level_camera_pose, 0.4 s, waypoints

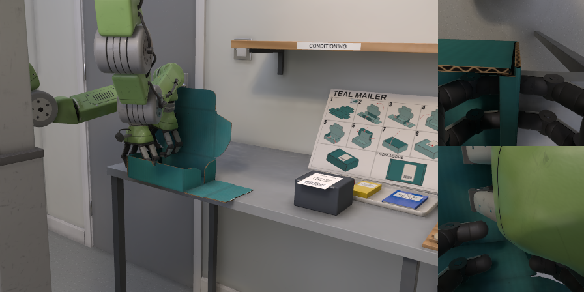R -186 349 1416, -14 98 12, -79 -19 59, 36, tips 18 -27 131, 18 25 129, -18 25 129, -18 -27 131. L -243 400 1383, 4 100 -2, -80 5 60, 5, tips 19 11 127, 18 -10 127, -18 -10 127, -18 11 127. Base. Camera 1211, 0 22 98, 100 -2 0
R453587604486598512421481559036t500500500i500500500m500500500r500500500 L439600596504600498420505560005t500500500i500500500m500500500r500500500 B500500500

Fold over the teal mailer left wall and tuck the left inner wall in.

R454591603488599510421484559042i500506508m500507506 L440600596504600497420505560000t499490493i500513492m500514492r500481484
